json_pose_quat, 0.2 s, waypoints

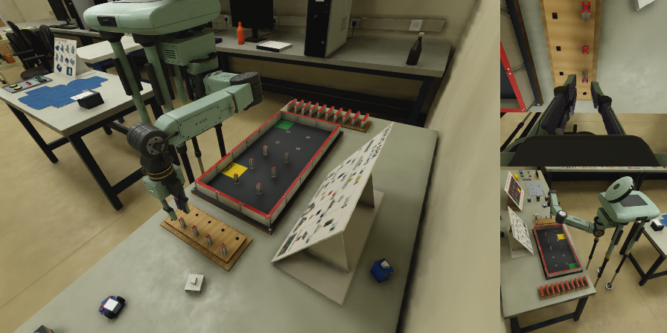R 535 -498 855, 0 1 -100, 0 -100 -1, 25. Base. Camera 1001 -729 1382, -48 60 -64, 82 57 -7
{"arm": {"position": [0.535, -0.498, 0.855], "rotation": [0.004, -1.000, 0.002, 0.001], "gripper": 0.025}, "base": [0.000, 0.000, 0.000]}

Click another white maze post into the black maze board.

{"arm": {"position": [0.536, -0.502, 0.848], "rotation": [0.000, -1.000, 0.000, 0.000]}, "base": [0.000, 0.000, -0.001]}
